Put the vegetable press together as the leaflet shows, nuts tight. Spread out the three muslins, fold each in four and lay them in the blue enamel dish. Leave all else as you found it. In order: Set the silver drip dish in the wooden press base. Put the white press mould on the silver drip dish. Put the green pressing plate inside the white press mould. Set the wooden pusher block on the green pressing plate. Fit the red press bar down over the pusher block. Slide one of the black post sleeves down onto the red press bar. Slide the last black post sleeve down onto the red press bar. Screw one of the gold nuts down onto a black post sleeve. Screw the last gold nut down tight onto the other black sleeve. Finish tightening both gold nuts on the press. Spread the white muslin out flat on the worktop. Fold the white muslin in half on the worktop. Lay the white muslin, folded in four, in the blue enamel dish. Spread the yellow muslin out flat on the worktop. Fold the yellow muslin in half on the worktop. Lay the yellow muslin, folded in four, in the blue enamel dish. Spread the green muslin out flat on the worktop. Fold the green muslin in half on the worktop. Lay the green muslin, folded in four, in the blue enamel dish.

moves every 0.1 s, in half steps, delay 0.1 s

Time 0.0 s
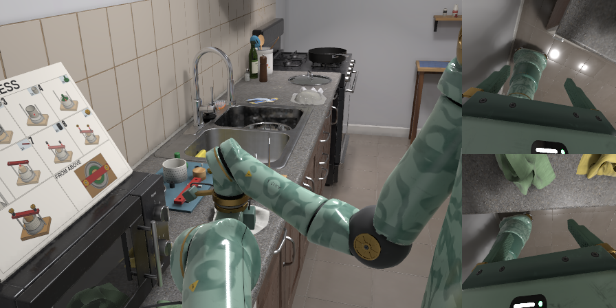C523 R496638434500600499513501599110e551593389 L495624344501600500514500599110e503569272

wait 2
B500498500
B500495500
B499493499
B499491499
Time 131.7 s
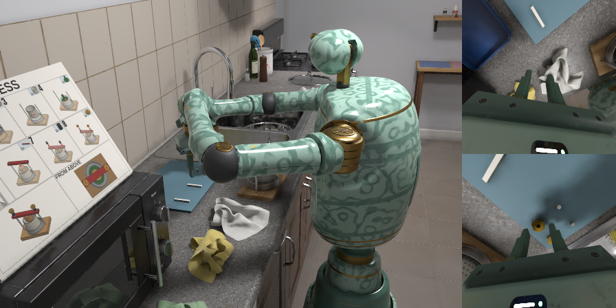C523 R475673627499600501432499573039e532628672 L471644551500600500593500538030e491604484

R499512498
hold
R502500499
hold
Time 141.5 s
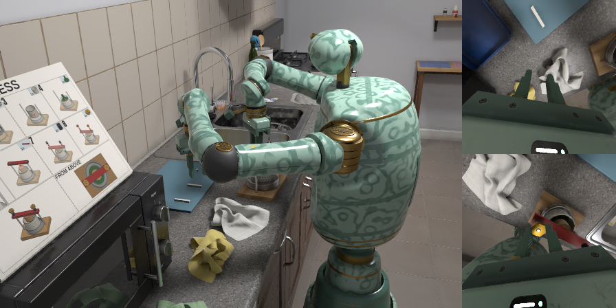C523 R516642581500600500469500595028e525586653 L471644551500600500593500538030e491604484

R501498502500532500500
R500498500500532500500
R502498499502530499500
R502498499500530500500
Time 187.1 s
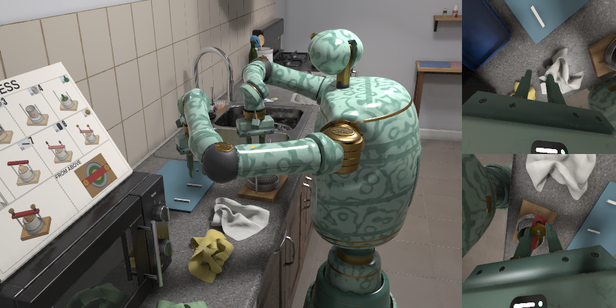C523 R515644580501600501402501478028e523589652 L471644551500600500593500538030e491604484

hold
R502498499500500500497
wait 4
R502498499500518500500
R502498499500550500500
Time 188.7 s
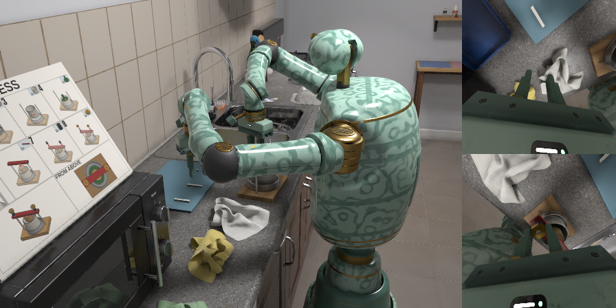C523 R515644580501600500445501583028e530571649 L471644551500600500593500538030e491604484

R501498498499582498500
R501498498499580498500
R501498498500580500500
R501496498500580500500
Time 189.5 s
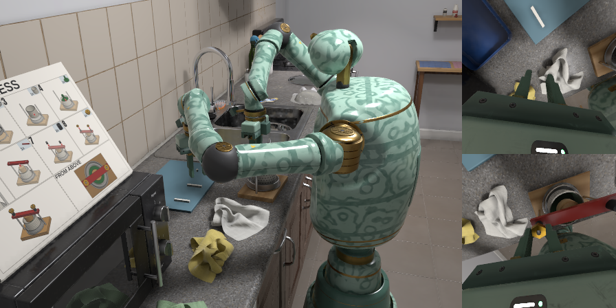C523 R515644579501600498551501586028e538557642 L471644552500600500593500538030e491604484

R502496499502580499500
R502496499500582500500
R502496499500580500500
R502496499500562500500
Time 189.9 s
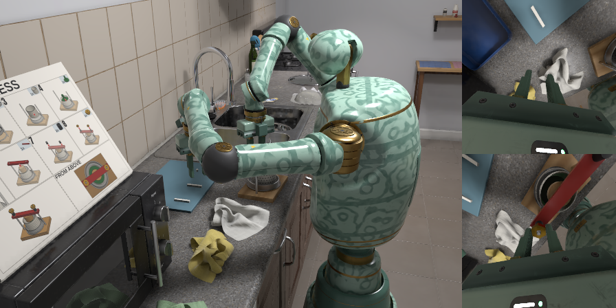C523 R515644579500600498591501542028e544550635 L471644551500600500593500538030e491604484

R502496499500530500500
hold
hold
R502500499500500500515
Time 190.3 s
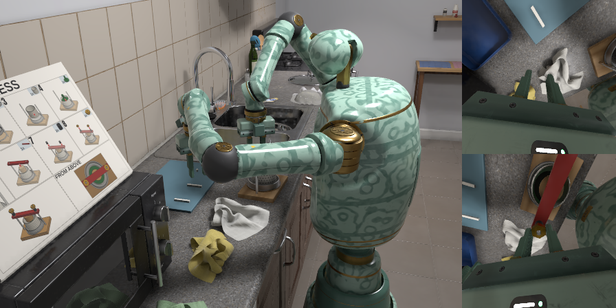C523 R515644579500600498598500522028e547548631 L471644551500600500593500538030e491604484

hold
hold
hold
hold
R501498502500472500500
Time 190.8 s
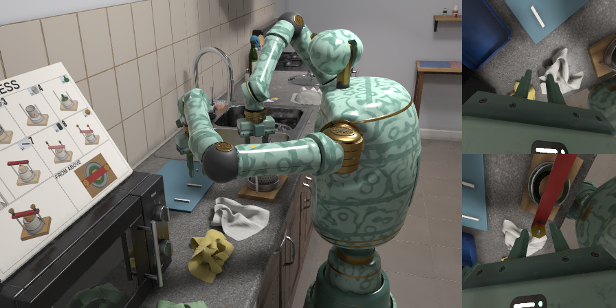C523 R515644579500600498598500522043e547548631 L471644551500600500593500538030e491604484

R501498502500426500500
R501500502501392502500
R498502501499380502500
R498500501501378502500
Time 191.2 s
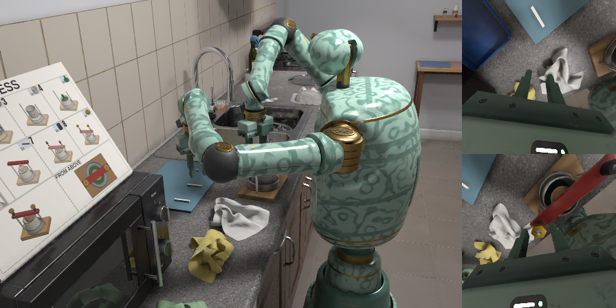C523 R515644579500600499570501572043e542553637 L471644552500600500593500538030e491604484

R500500500501380502500
R502500499500378500500
R501500502500378500500
R501500502501378502500
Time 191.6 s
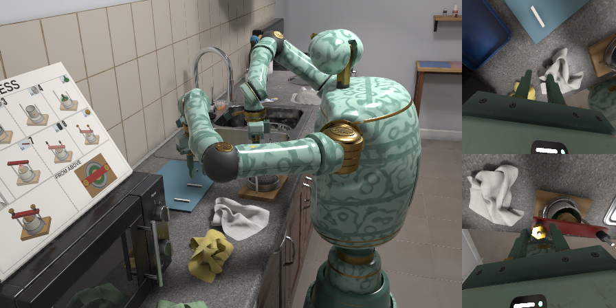C523 R515644579502600499487501599043e533565646 L471644551500600500593500538030e491604484

R502500501501380502500
R502500499500380500500
R500500500500380500500
R501500502500380500500
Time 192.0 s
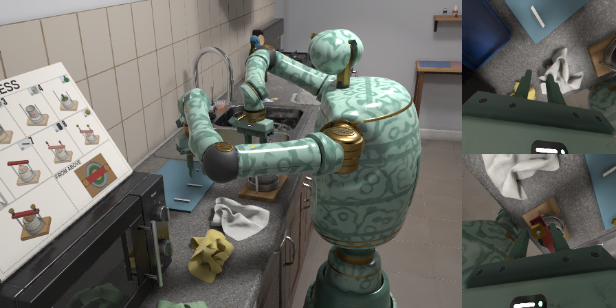C523 R515644579502600500414501552043e527577650 L471644551500600500593500538030e491604484

R502500501501380502500
R502500499499408502500
R500500500500452500500
hold
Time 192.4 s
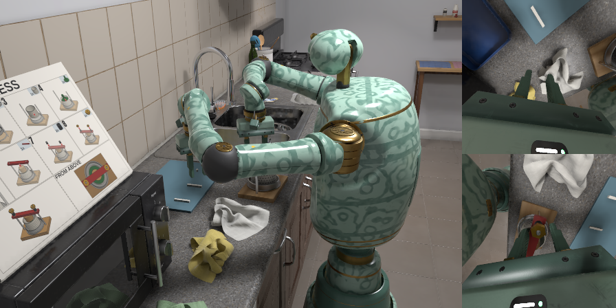C523 R515644579501600501402501478043e523589652 L471644552500600500593500538030e491604484

R502500499
hold
hold
hold
R502500499500500500497
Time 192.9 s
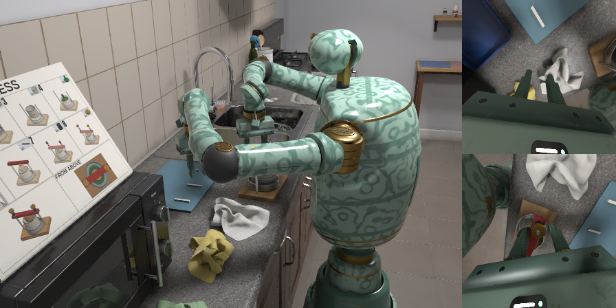C523 R515644579501600501402501478043e523589651 L471644551500600500593500538030e491604484

hold
R502498499500500500497
hold
R502500499500500500497
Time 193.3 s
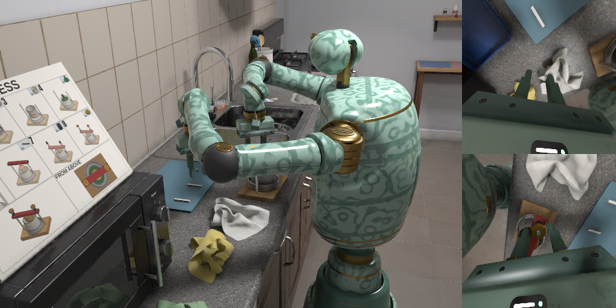C523 R515644579501600501402501478037e523589651 L471644551500600500593500538030e491604484

hold
R501500502500500500497
hold
R502498499500500500497
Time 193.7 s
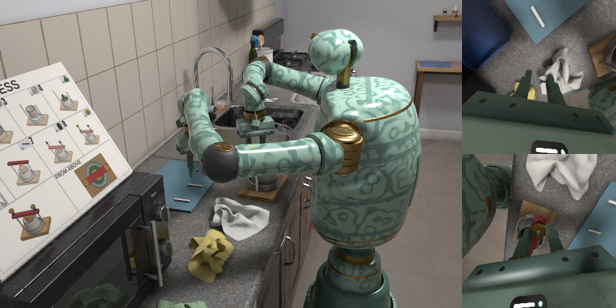C523 R515644579501600501402501478031e523589651 L471644551500600500593500538030e491604484

hold
R500498500500500500497
hold
R500498500500500500497
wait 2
R500500500501500502497
hold
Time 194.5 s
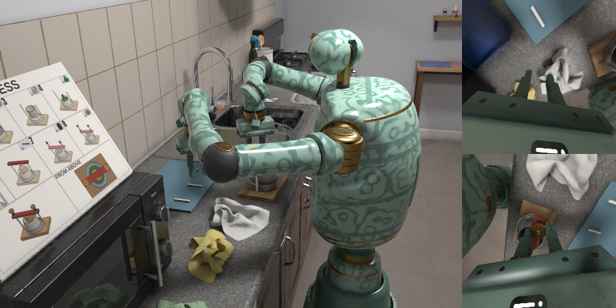C523 R515644579501600501402501478028e523589651 L471644551500600500593500538030e491604484

hold
R500498500500506500500
R500498500500534500500
R502498499500564500500
